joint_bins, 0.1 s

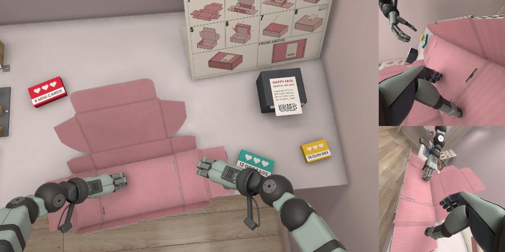R joints 120 46 35 91 4 -28 -87, 566 -195 909, 10 18 -98, 48 85 21, 60, tips 12 3 104, 18 75 105, 3 76 105, -10 76 102. L joints 113 3 -1 80 -38 -14 -72, 568 97 813, 19 2 -98, -16 99 -1, 81, tips 12 8 104, 16 -86 105, 2 -85 105, -10 -86 102. Torso joints 685. Base. Camera 471 -122 1785, 26 -2 -97, -6 -100 1

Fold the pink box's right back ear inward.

128 128 128 128 128 128 128 191 128 128 128 128 128 128 128 128 128 128 128 128 125 128 128 122 124 121 125 248 128 128 128 128 128 128 128 128 128 128 128 128 128 128 128 128
